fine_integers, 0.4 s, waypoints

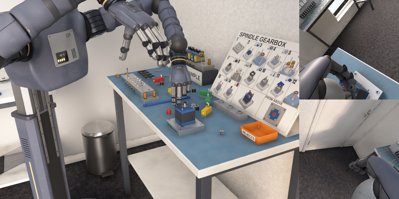R 559 -183 383, 0 0 -100, 100 0 0, 96, tips 15 -12 123, 21 106 124, 4 106 125, -13 107 122, -28 104 102. L 467 192 109, -1 1 -100, -47 89 1, 7, tips 15 -36 124, 24 -57 125, 6 -58 125, -10 -41 57, -22 -41 51. Base. Camera 939 -806 575, -47 80 -38, 87 49 -5
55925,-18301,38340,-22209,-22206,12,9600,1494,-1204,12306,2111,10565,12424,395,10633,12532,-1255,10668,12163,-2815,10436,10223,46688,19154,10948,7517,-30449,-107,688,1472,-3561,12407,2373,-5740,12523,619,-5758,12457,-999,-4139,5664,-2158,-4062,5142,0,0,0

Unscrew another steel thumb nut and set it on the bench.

55941,-18303,38344,-22210,-22209,1,9600,1492,-1200,12307,2113,10562,12425,393,10631,12533,-1256,10666,12164,-2815,10434,10224,46625,19032,10948,13746,-28180,-69,0,1615,-4526,12127,2264,-5249,12348,601,-5416,12335,-1016,-4354,5551,-2150,-4137,5117,0,-10,2
